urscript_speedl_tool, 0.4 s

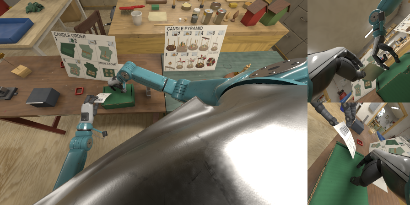R -232 568 384, -4 100 1, -96 -4 28, 21, tips 15 22 124, 15 72 126, 6 44 75. L -316 506 274, -6 50 86, -2 87 -50, 16, tips 15 -32 124, 21 -62 126, 4 -63 126. Base. Camera 649, 0 89 46, 100 0 0

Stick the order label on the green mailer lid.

speedl(in_tool([0.025, -0.007, -0.032, 0.00, 0.00, 0.00]), a=5) # right
rq_move(199) # right
set_thumb([0.000, 0.000, 0.000]) # right
set_index([0.000, 0.000, 0.000]) # right
set_middle([0.000, 0.000, 0.000]) # right
speedl(in_tool([0.000, 0.000, 0.000, 0.00, 0.00, 0.00]), a=5) # left
rq_move(213) # left
set_thumb([0.000, 0.000, 0.000]) # left
set_index([0.000, 0.000, 0.000]) # left
set_middle([0.000, 0.000, 0.000]) # left
set_base([0.000, 0.000, 0.000])
